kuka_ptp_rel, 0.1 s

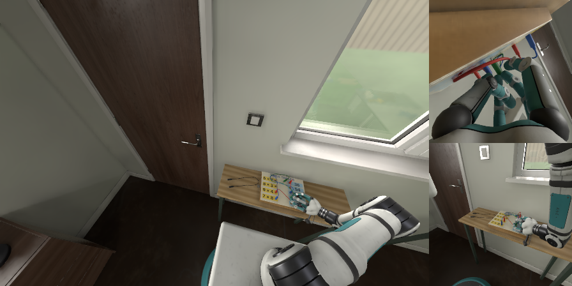R joints 52 85 78 69 77 -165, 516 -211 75, 54 77 -33, 16 29 94, 13, tips 0 28 100, 23 -7 147, 7 3 142, -7 2 142, -23 -8 147. Torso joints 871. Base. Camera 18 204 1017, 65 17 -74, 25 -97 0

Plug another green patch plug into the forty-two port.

PTP_REL {A1 0.06, A2 0.40, A3 -0.39, A4 -0.05, A5 0.01, A6 -0.01}
GRIP(14.0)
